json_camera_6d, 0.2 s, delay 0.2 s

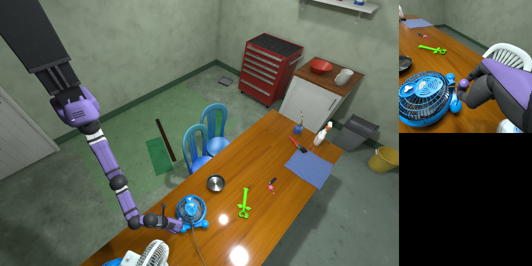R -121 547 1174, 16 28 95, 90 35 -26, 1, tips 15 31 121, 16 63 122, 7 32 70, -8 28 64, -17 31 56. Base. Camera 2238, 0 -65 -76
{"arm": {"position": [-0.121, 0.547, 1.174], "rotation": [0.399, -0.896, 0.195, 0.902, 0.346, -0.257], "gripper": 0.001, "thumb": [0.015, 0.031, 0.121], "index": [0.016, 0.063, 0.122], "middle": [0.007, 0.032, 0.070], "ring": [-0.008, 0.028, 0.064], "little": [-0.017, 0.031, 0.056]}, "base": [0.000, 0.000, 0.000]}

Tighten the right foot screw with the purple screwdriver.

{"arm": {"position": [-0.120, 0.552, 1.180], "rotation": [0.399, -0.896, 0.195, 0.902, 0.346, -0.257], "gripper": 0.000, "thumb": [0.021, 0.068, 0.101], "index": [0.024, 0.023, 0.103], "middle": [0.007, 0.032, 0.070], "ring": [-0.008, 0.029, 0.063], "little": [-0.016, 0.031, 0.057]}, "base": [0.000, 0.000, 0.000]}
